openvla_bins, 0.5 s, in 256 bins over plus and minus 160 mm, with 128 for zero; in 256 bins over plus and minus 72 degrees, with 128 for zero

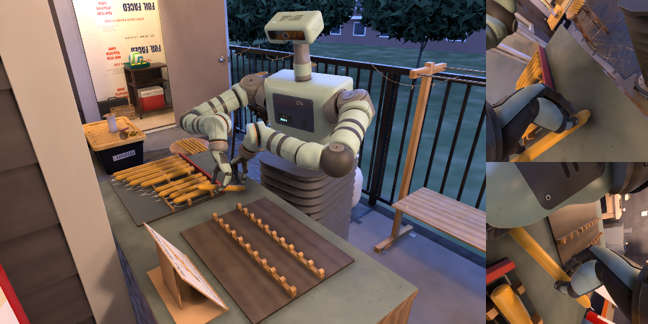R -90 81 1061, -44 86 27, 63 51 -59, 15, tips 13 26 104, 17 53 105, 3 53 105. L -11 69 1154, 5 98 21, 75 11 -65, 7, tips 13 -30 104, 18 -49 105, 3 -49 105. Base. Camera 1468, -4 -90 -44

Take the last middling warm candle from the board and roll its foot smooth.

131 130 125 153 131 158 1 127 127 128 128 128 128 128 128 128 134 138 123 154 131 158 20 128 131 129 128 127 129 128 128 129 128 128 128
